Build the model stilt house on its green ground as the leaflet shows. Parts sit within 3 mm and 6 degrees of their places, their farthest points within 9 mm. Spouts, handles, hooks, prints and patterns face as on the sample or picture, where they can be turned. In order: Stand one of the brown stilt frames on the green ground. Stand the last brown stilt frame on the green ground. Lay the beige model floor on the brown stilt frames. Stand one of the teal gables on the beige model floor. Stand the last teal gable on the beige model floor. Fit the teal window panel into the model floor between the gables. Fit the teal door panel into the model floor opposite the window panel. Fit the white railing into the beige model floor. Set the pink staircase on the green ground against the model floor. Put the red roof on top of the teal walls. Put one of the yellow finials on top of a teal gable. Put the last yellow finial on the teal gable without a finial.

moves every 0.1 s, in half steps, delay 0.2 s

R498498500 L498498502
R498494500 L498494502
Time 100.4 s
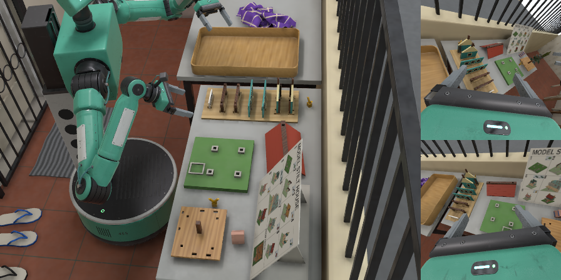C547 R451814587575562523527503404110e369839517 L482813702548548427431469434110e417850799

R496482502e500480500 L498482500e500484500
R496466502e500466500 L496466500e500468498
R496452500e500452498 L496452502e502456498
R498444500e502442496 L496444502e506452497
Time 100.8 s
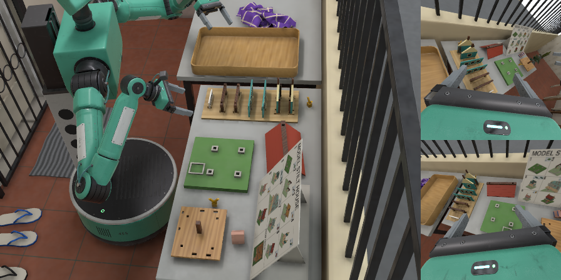C547 R451810587575562523526503404110e369835517 L482809702548548427431469434110e418846799

R498446502e502444496 L498448502e504452498
R498454502e500452498 L498454500e500456500
R498458502e500458500 L498458502e500458500
R496456500e500456500 L498456502e500460500
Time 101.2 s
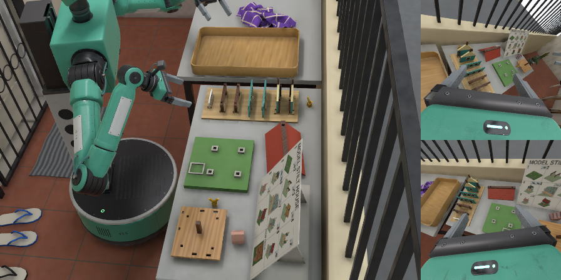C547 R451799587575562523527503404110e369824517 L482798702548548427431469434110e418836799

R496456500e500456500 L498458502e500460500
R498462502e500462500 L496462500e498462500
R498474502e497476504 L496474500e494472501
hold
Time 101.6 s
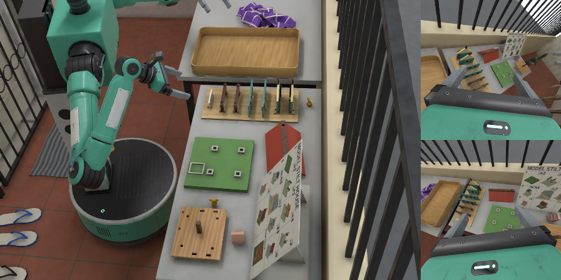C547 R451790587575562523526503404110e369815517 L481789702548548427431469434110e418827799

R496496500 L498496502
hold
hold
hold
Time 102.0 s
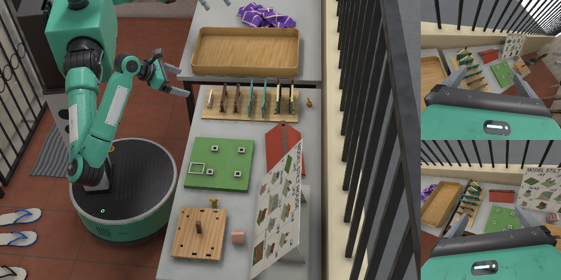C547 R451789587575562523527503404110e369815517 L482788702548549427431469434110e417825799

B501500499
B504497490
B511492475
B518486459
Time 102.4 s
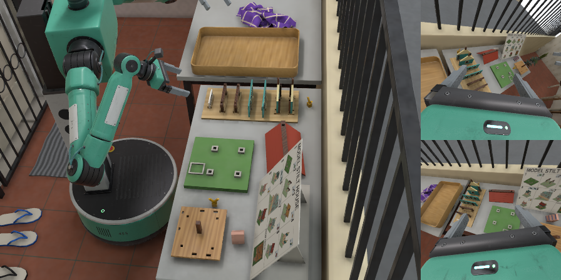C547 R451788586575562522525503403110e367814517 L482788700547548426430469435110e420825797

B523481446
B527478437
B529477433
L494496501 B528477432
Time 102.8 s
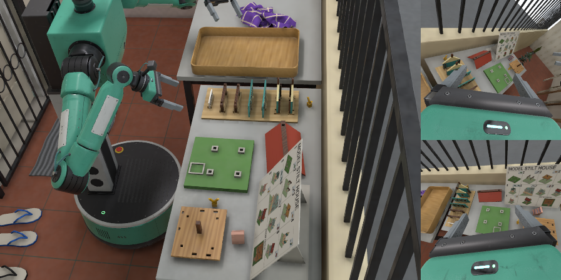C547 R446789561578562510510503401110e353814506 L495788670535548420421469447110e447825776

B525479438
B522482448
B517487461
B510493476
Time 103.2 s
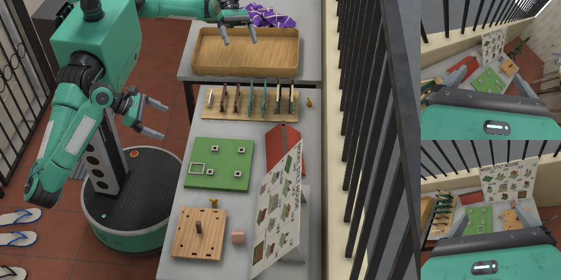C547 R434789534578562495492503400110e333815498 L503788631520549415413469462110e476825745

hold
hold
hold
hold
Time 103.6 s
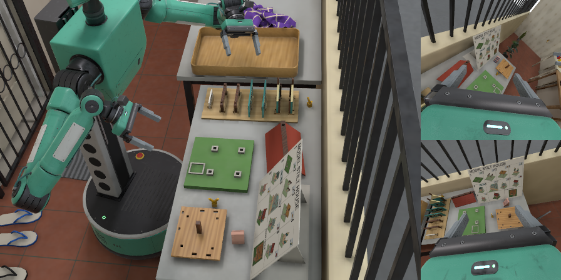C547 R431788529578562492487503401110e328814496 L503788623516548414411469466110e481825737

hold
R507520491500500502486 L497518512502502500485
R512540486500500504471 L492538531504504500470
R518558482499500508500 L489556544510508499500
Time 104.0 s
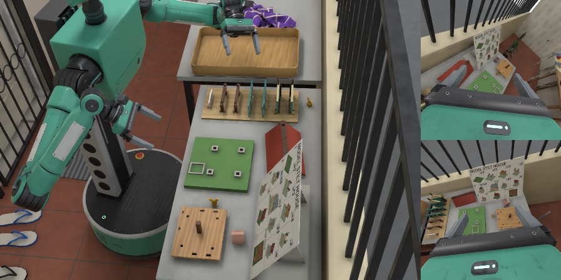C547 R432791527578563492487503401109e328816497 L503790624516549414411469466110e481826738

R521574473500500514480 L488570552518514498476
R526586467500500520500 L487584556524520497500
R528594462501502524486 L487592560528524497484
R528598462501502524500 L488594564528524497500
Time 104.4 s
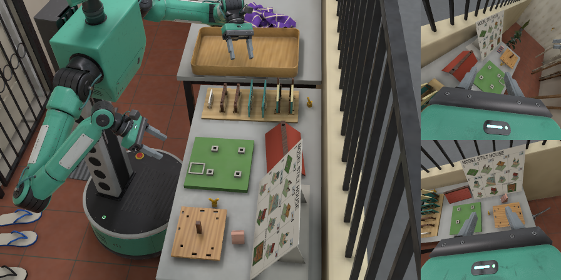C547 R437807522571570493488502401067e326820499 L501805634509559420407475472065e474828750

R528598462503500524485 L486592566528524495485
R528596462503500524500 L486592566529524492500
R528594462501502522500 L486592564527524493500
R527594460501502522500 L488592564527524491500
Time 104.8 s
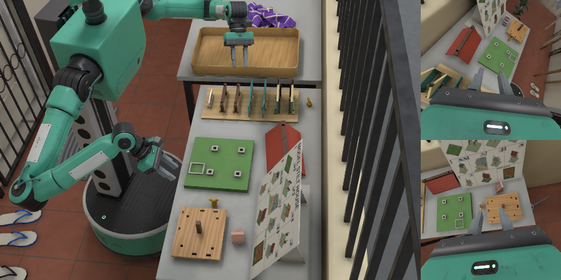C547 R443829513556582494487502401038e327814497 L499826648498574433402484485034e467827761

R526594463501500524500 L488592566527524489500
R524594465501500522500 L490590566527524489500
R521590471500500518500 L490590564527522489500
R515580478501500512500 L489590560525520489500
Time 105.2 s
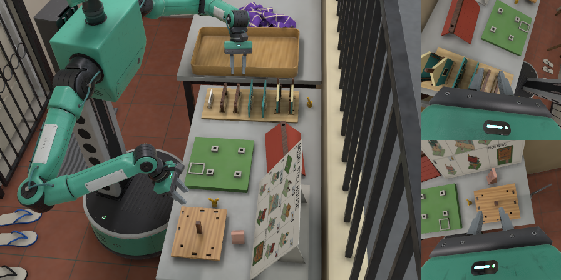C547 R449850505541591495486501401038e336818496 L497846662494586450400494501034e460825769

R508566487e518540516 L490588554521518489500
R503546496 L493576539513512492500
R500530500498500500500 L495562525505506495500
R498514500 L497546512
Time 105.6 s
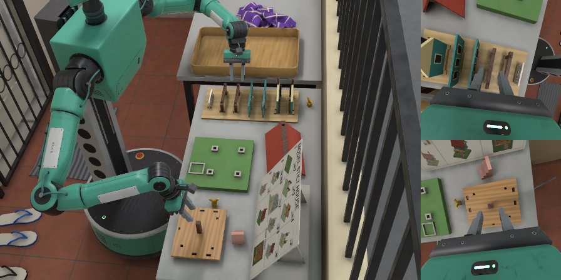C547 R452866502536593496487501401038e340826498 L496865673495593464401500513034e455825775

L498532504
L498514500
L498502500
hold
